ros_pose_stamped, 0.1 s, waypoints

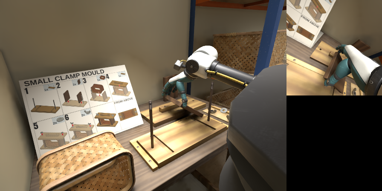R 460 -310 116, 7 10 -99, 96 -27 4, 96, tips 15 -17 120, 23 118 117, 4 111 124, -14 119 116, -29 105 102. Base. Camera 120 212 379, 67 -65 -36, -71 -70 -6
pose: {position: {x: 0.4600, y: -0.3095, z: 0.1164}, orientation: {x: -0.795, y: -0.603, z: -0.056, w: 0.017}}
gripper: {position: 0.0960}
thumb: {thumb_x: 0.0150, thumb_y: -0.0173, thumb_z: 0.1202}
index: {index_x: 0.0228, index_y: 0.1181, index_z: 0.1170}
middle: {middle_x: 0.0039, middle_y: 0.1107, middle_z: 0.1240}
ring: {ring_x: -0.0137, ring_y: 0.1193, ring_z: 0.1163}
little: {little_x: -0.0285, little_y: 0.1046, little_z: 0.1021}
base: {forward: 0.0000, left: 0.0000, turn_left: 0.000}

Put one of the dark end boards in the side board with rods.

pose: {position: {x: 0.4668, y: -0.2909, z: 0.1308}, orientation: {x: -0.794, y: -0.602, z: -0.085, w: 0.034}}
thumb: {thumb_x: 0.0158, thumb_y: -0.0140, thumb_z: 0.1213}
index: {index_x: 0.0228, index_y: 0.1183, index_z: 0.1169}
middle: {middle_x: 0.0042, middle_y: 0.1068, middle_z: 0.1248}
ring: {ring_x: -0.0137, ring_y: 0.1195, ring_z: 0.1162}
little: {little_x: -0.0285, little_y: 0.1046, little_z: 0.1022}
base: {forward: 0.0000, left: -0.0001, turn_left: 0.000}
